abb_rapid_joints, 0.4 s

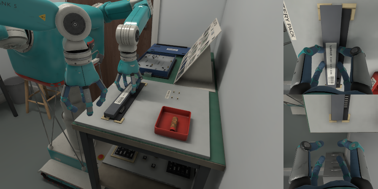R joints 121 89 -114 121 109 -75 90, 392 -350 112, 1 -1 -100, 73 -69 1, 50, tips 0 -32 123, 32 0 123, 0 32 123, -32 0 123. L joints 111 11 -91 78 -73 74 132, 404 -94 37, 1 0 -100, 69 73 1, 47, tips 0 31 122, 29 0 122, 0 -29 122, -32 0 122. Torso joints 322. Base. Camera 659 -661 385, -28 81 -52, 94 34 3
T_ROB_R: MoveAbsJ [121.3,89.5,-113.7,121.3,108.7,-74.7,90.4], vmax, fine, tool0;
T_ROB_R: g_MoveTo 50.1;
T_ROB_R: Set_thumb [0.0,-32.0,122.8];
T_ROB_R: Set_index [31.6,0.0,122.8];
T_ROB_R: Set_middle [0.0,31.5,123.4];
T_ROB_R: Set_ring [-31.6,0.0,123.3];
T_ROB_L: MoveAbsJ [110.9,10.9,-90.9,77.8,-72.8,73.7,132.1], vmax, fine, tool0;
T_ROB_L: g_MoveTo 47.0;
T_ROB_L: Set_thumb [0.0,31.2,122.5];
T_ROB_L: Set_index [29.4,0.0,122.0];
T_ROB_L: Set_middle [0.0,-29.2,121.9];
T_ROB_L: Set_ring [-31.9,0.0,122.4];
Set_torso [321.6];
Set_base [0.0,0.0,0.0];

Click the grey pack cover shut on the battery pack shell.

T_ROB_R: MoveAbsJ [121.4,89.5,-113.7,121.4,108.7,-74.7,90.4], vmax, fine, tool0;
T_ROB_R: Set_thumb [0.0,-32.1,122.8];
T_ROB_R: Set_index [31.7,0.0,122.7];
T_ROB_R: Set_middle [0.0,31.7,123.3];
T_ROB_R: Set_ring [-31.7,0.0,123.3];
T_ROB_L: MoveAbsJ [111.2,11.1,-90.7,78.0,-72.6,74.0,132.2], vmax, fine, tool0;
T_ROB_L: g_MoveTo 31.7;
T_ROB_L: Set_thumb [0.0,-1.6,104.7];
T_ROB_L: Set_index [-12.6,0.0,94.8];
T_ROB_L: Set_middle [0.0,12.0,94.7];
T_ROB_L: Set_ring [11.7,9.0,93.6];
Set_base [0.1,0.0,0.0];
